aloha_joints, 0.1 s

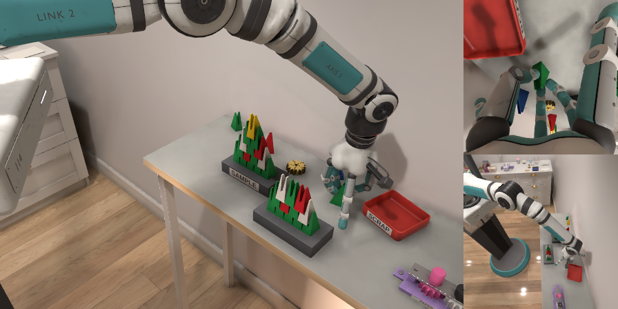R joints -9 81 49 11 52 -136, 738 145 45, -3 14 -99, -74 66 12, 16, tips 0 -17 147, 109 -35 133, 10 13 147, -9 12 147, -113 -37 129. Torso joints 856. Base. Camera 352 -503 652, 16 80 -58, 98 -20 -2
[-0.155, 1.406, 0.852, 0.190, 0.901, -2.378, 0.10, 0.000, -0.017, 0.147, 0.109, -0.035, 0.133, 0.010, 0.013, 0.147, -0.009, 0.012, 0.147, -0.113, -0.037, 0.129, 0.856, 0.000, 0.000, 0.000]

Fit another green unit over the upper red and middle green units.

[-0.155, 1.384, 0.871, 0.190, 0.904, -2.377, 0.00, 0.000, -0.010, 0.143, 0.106, -0.035, 0.135, 0.007, 0.009, 0.144, -0.006, 0.009, 0.144, -0.107, -0.035, 0.134, 0.856, 0.000, 0.000, 0.000]
